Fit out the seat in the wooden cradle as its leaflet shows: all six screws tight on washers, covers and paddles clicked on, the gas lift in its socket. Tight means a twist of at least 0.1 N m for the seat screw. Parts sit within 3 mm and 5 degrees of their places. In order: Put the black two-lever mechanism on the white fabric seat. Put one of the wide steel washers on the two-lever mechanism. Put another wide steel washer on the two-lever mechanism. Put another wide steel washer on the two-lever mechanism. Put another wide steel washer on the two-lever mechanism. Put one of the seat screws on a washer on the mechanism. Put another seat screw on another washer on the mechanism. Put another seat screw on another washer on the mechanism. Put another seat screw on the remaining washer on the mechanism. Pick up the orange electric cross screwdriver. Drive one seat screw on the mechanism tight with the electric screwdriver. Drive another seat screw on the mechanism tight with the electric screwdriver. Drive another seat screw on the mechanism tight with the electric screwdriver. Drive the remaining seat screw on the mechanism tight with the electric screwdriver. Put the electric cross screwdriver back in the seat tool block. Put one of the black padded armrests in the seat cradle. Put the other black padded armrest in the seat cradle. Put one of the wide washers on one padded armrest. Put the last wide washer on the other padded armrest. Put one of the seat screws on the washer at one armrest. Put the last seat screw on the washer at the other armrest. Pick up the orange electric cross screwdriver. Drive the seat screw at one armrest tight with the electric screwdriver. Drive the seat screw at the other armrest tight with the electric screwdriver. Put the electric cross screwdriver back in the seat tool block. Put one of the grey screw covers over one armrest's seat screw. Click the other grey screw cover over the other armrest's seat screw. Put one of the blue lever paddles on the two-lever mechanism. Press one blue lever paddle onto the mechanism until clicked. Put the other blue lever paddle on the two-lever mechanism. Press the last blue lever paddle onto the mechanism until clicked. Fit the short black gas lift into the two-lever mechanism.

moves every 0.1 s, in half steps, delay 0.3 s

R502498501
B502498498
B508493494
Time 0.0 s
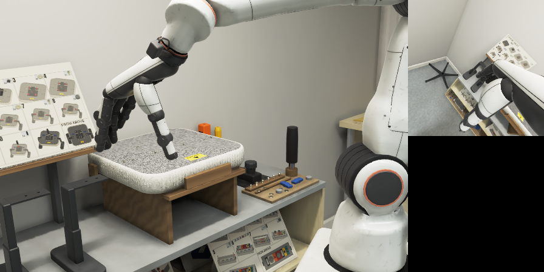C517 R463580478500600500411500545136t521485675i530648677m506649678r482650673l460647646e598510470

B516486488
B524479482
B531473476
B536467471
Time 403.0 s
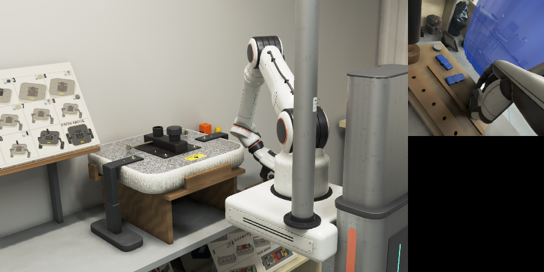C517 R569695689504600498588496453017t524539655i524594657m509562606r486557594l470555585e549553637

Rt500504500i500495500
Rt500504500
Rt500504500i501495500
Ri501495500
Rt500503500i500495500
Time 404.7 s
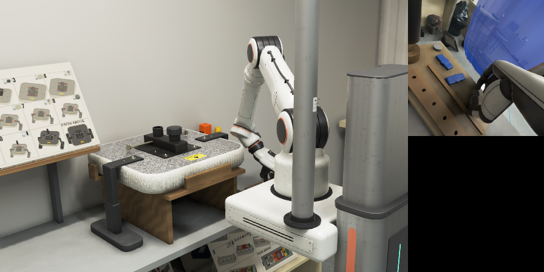C517 R569695689504600498588496453007t524544654i525585657m509561594r486558584l470558576e549553637

R492458497500508500500
R483442496500514500500m500502498r500502498l500501498
R471424496500522500500
R459414495498528499500
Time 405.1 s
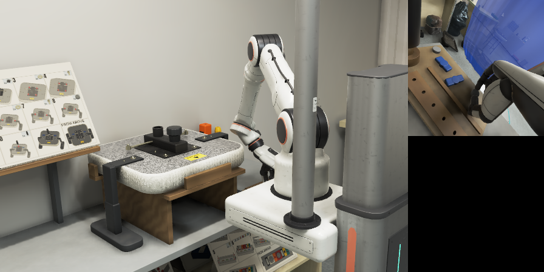C517 R569692689504600498588496452008t524544655i525585657m509562591r486558581l469559574e549551636

R450412494498530499500
R449412493499532502500
R446412493499532502500
R444414492499532502500
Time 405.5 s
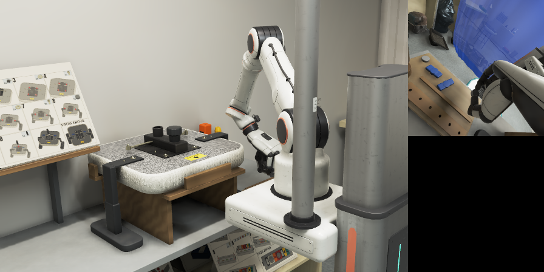C517 R562675688504600498578496438009t524544655i525585657m509564589r486560580l469559572e549545632

R440414491499532502500
R440416491497532500500
R437418492497532500500
R435422491499530502500
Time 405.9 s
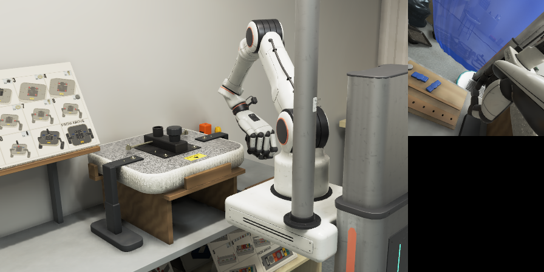C517 R548654686503600498559497419009t524544655i525585657m509564589r486560580l469559572e547538626

R429424489499532502500
R425430488499532502500
R418440488499532502500
R410448488499532502500
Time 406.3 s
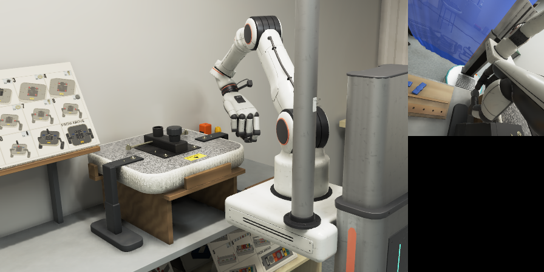C517 R536639684502600497541497409009t524544655i525585657m509564589r486560580l469559572e545537624

R406464487499532502500
R403476488499530502500
R410484488500528503500
R424488490500524503500
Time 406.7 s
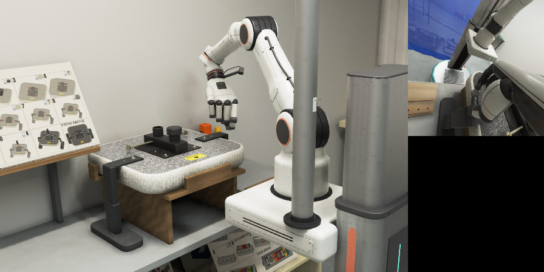C517 R515626682501600496515496401009t524544655i525585657m509564589r486560580l469559572e541537623

R447492492500516503500
R467494494500510503500
R487496498
R497500498500502503500
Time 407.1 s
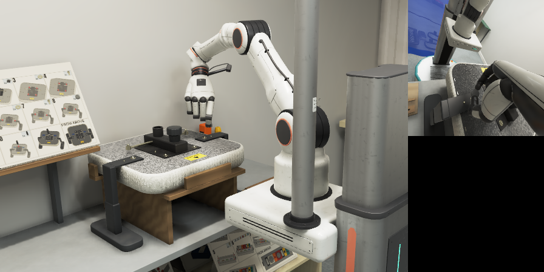C517 R498623679501600496498496400009t524544655i525585657m509564589r486560580l469559572e536540624

R501500498
hold
R501500498t501510496i502490495m500500501r500501500l501500501
R501510498t502517492i503484491m500500502r500500501l501499502
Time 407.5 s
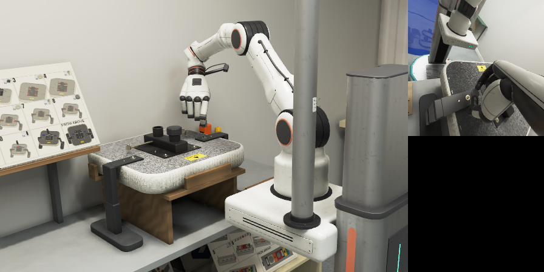C517 R496623679500600496495496400009t524544655i525585657m509564589r486560580l469559572e536540624

R500520497t503524489i505478487r500501501l501499501
R500534497m501500500r499501500
R501542496t503525488i505478488m500500499l500501499
R501538496500500503500r500501499
